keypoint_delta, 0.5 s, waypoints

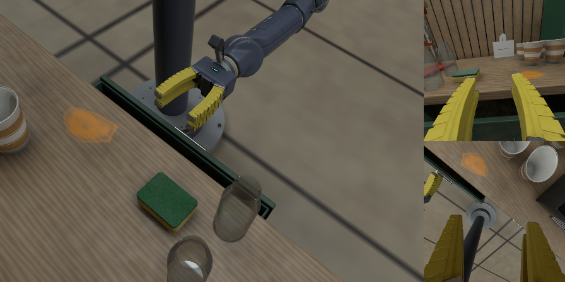R -275 355 561, 0 100 0, -100 0 8, 110. L -17 540 427, -62 -3 -78, -78 0 62, 67. Camera 583, 9 83 55, 99 -11 0

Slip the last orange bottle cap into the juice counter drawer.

R500500500 L526446531504499498497499504
